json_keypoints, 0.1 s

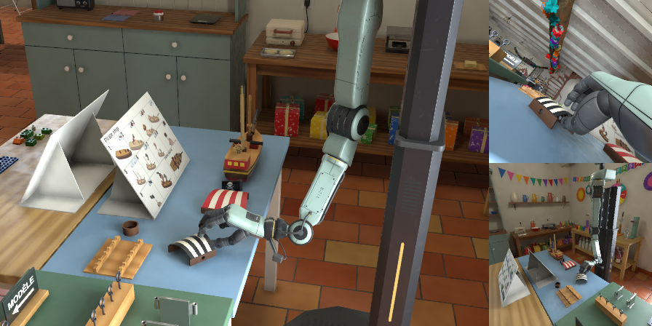R 410 226 45, 82 14 -56, 55 10 83, 24, tips 20 34 149, 30 78 150, 8 78 150, -13 49 79. Base. Camera -81 1479 963, 26 -85 -45, -95 -30 1
{"arm": {"points": [311.6, 209.8, 112.1, 397.2, 224.2, 26.4, 421.8, 228.5, 63.2], "thumb": [19.8, 34.3, 149.0], "index": [30.4, 77.9, 150.4], "middle": [7.9, 77.9, 149.9], "ring": [-13.4, 48.6, 79.3]}, "base": [0.0, 0.0, 0.000]}

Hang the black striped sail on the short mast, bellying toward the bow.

{"arm": {"points": [317.6, 211.9, 112.0, 403.3, 226.3, 26.3, 427.8, 230.5, 63.1], "thumb": [19.7, 34.5, 149.0], "index": [30.5, 78.7, 150.4], "middle": [7.9, 77.3, 150.5], "ring": [-13.4, 48.6, 79.4]}}
